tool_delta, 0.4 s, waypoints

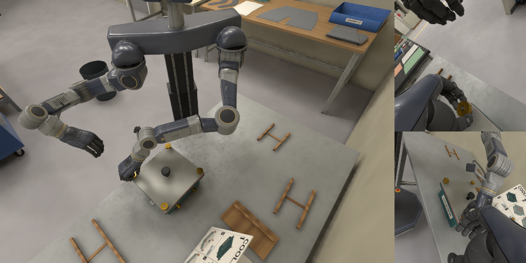R -467 675 496, -1 100 0, 100 1 -4, 40, tips 15 19 124, 21 74 126, 4 74 125, -13 75 122, -28 76 109. L -322 793 434, 1 100 -2, 91 0 41, 18, tips 21 -30 124, 24 -66 126, 5 -60 124, -11 -43 56, -22 -41 51. Base. Camera 916, -4 76 65, 100 5 0

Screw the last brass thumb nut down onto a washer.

R502499500500500500501t500500500i500499500m500500500r500500500l500500500 L517500499500502512485t499468486i497520493m501513493r500500500l500500500 B500500500
